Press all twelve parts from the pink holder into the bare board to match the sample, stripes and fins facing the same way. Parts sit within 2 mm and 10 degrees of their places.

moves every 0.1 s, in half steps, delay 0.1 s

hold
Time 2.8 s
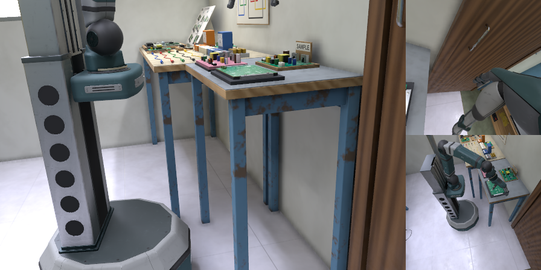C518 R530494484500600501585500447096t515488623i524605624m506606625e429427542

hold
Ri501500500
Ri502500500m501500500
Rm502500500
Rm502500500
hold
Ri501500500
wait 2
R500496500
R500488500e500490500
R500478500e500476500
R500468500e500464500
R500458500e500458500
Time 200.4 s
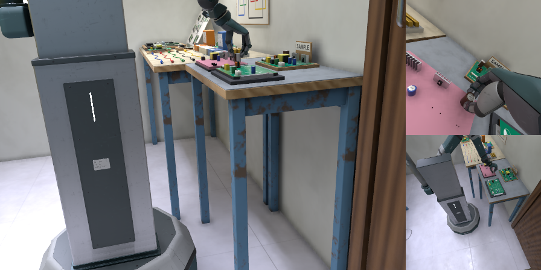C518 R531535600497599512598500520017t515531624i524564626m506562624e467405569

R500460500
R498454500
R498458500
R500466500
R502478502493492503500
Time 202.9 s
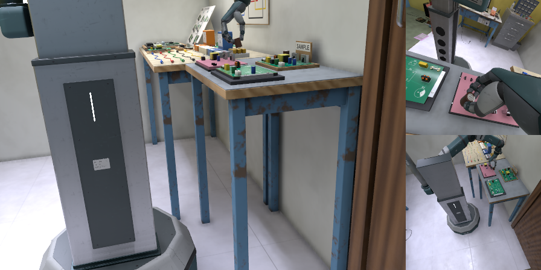C518 R531523600515596478401514490016t515531624i524563626m506562625e478431581

R502508498518450539500
R502504500513468525500
R500502500506486511500t502512497i498490497m501497499
hold
R500500502
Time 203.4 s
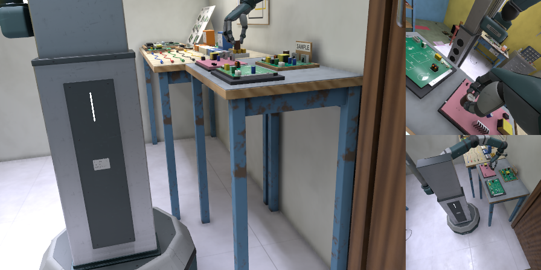C518 R531524600503599488404500472017t515530624i524563626m507562625e481440582

hold
hold
B496500500
B483500500
B467500500
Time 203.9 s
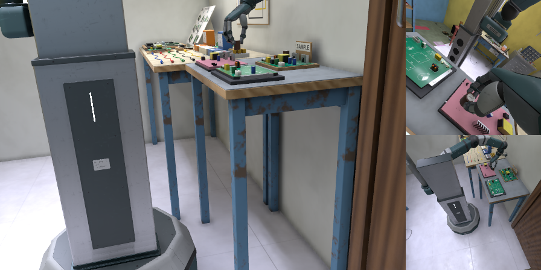C518 R532524598503599488404500472017t515530624i524563626m507562625e482440580

B454500500
B451500500
B458500500
B472500500
hold
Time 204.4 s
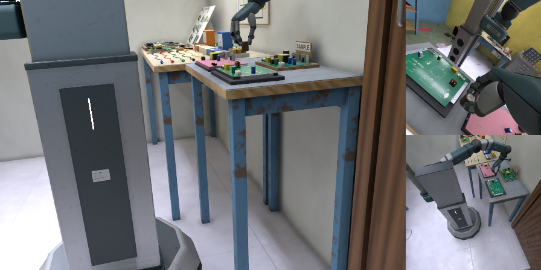C518 R537524576503599488404500472017t515530624i524563626m507562625e487440559

Rt503512497
hold
hold
hold
hold
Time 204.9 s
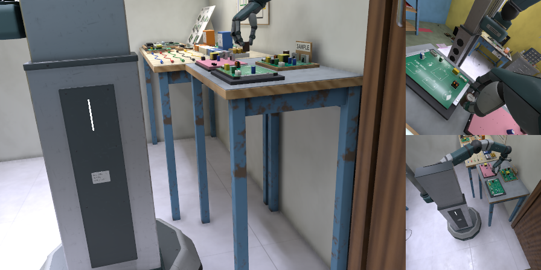C518 R537524577503599488404500472017t515530624i524563626m507562625e487440559

hold
R504508454500510500500
R506516415500518500500
R505528427500514500500
R501534474t503515495i498489496m499496498
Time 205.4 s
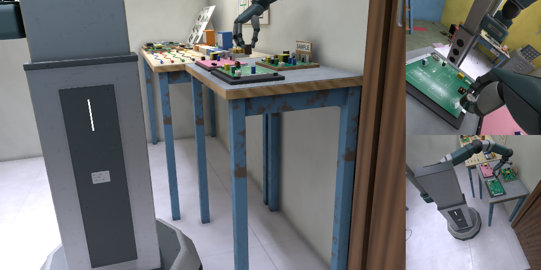C518 R538527565502599488402500480017t515530624i524563626m507562625e489438552

R500536502t503517495i498488496m499495498
R499528504t502513497i498490497m500497499
R498518500
R500510500
R500506502
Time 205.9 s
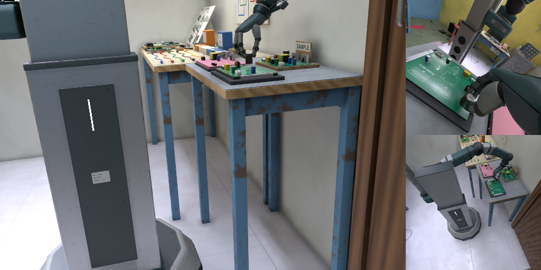C518 R538534565502599488402500480017t515530624i524563626m507562625e490442552

hold
hold
hold
hold
R498500500502498500500
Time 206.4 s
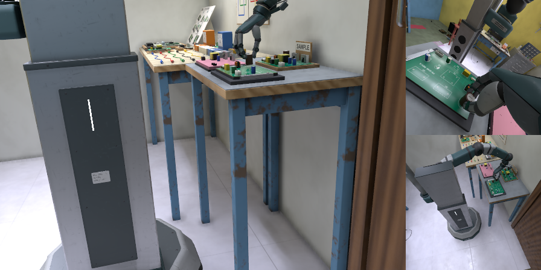C518 R538534565502599488402500480017t515530625i524563626m507562625e490442552

R498502500504496501500
R500504500
R500506500t502514496
R500510500t502516495i498488496m500496498
R500512500t502518494i498487496
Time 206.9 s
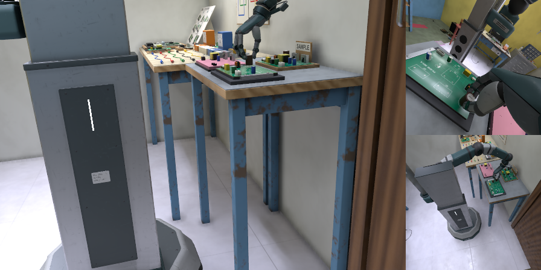C518 R538535565503599489402500478017t516530624i524563626m507561625e490442552

R500514500i497487495m500495498
R500514500
R500512500
hold
hold
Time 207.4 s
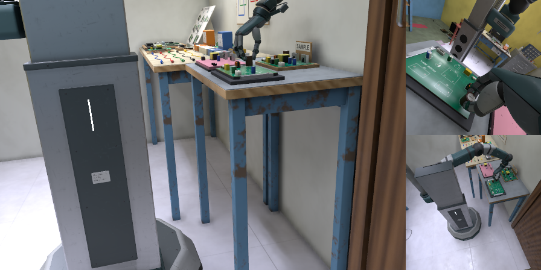C518 R538536565503599489402500478017t516531624i523563625m507561624e490443552

hold
hold
R500514500
R500518500
R500518500
R500520500
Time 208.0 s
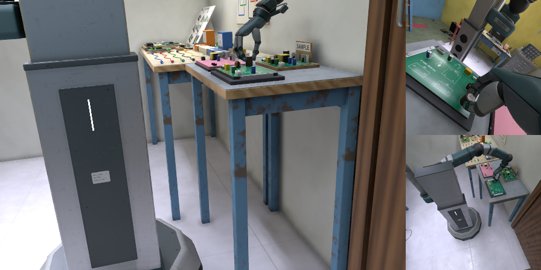C518 R538536565503599489402500478017t516530624i523563625m507561624e490444553

R502520500t501519494i499490498m499494498
R502522500
hold
hold
R498510498i498487496
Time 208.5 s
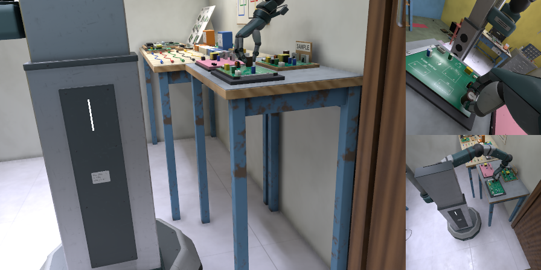C518 R538538565503599489402500478016t516532624i524564626m506561624e490445553

R498506498
hold
hold
hold
R498502500t501509498i499494499m500497499
R498500498t501500500i500500501m501500500
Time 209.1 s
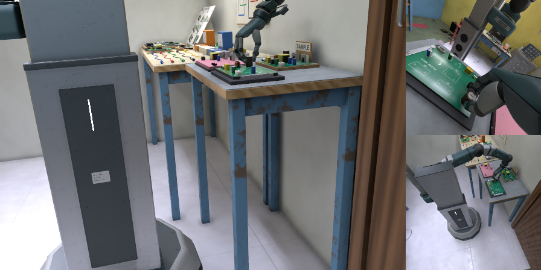C518 R538537565503599489402500478016t515532624i524564626m506560624e490444553

R498500498t500498500i500502500m500502500
Rt500496500i500504500m500505500
R500494500t500496500i500505499m500505500
R500484500m500504500
R500472500t500499500m500503500
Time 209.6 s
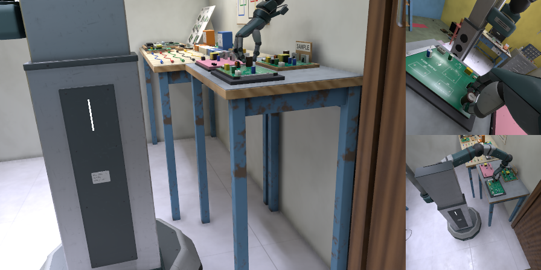C518 R538536565502599489402500478026t515526624i524569626m506566624e490443552

R498468500t500499500
R500470500m500502501
R500476500i500499500m500502501
R500488500
R500496500
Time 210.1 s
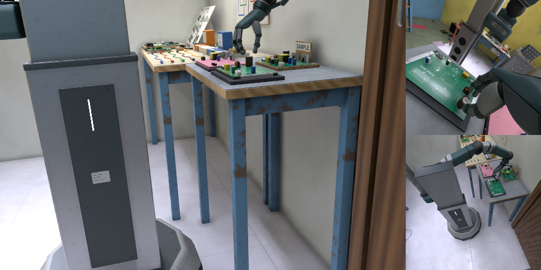C518 R538529565502599489402500478028t515525624i524569626m506568625e489438552

hold
hold
B503500500
B510500500
B522500500
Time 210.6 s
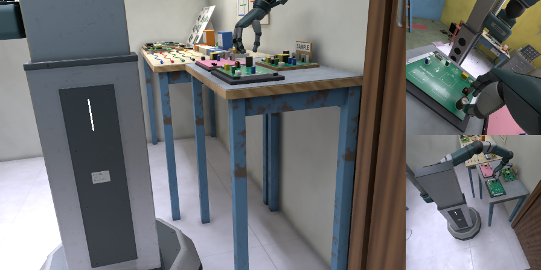C518 R538529566502599490402500478028t515525624i524569626m506569625e489438553

B534500500
B545500500
B553500500
B560500500
B566500499
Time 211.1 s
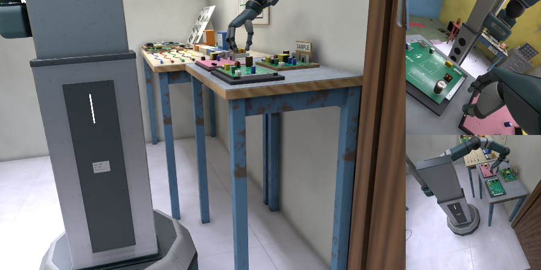C518 R532529589502599490402500478028t515525624i524569626m506569625e483438576

B568500499
B569500499
B568500500
B564500500
B558500500
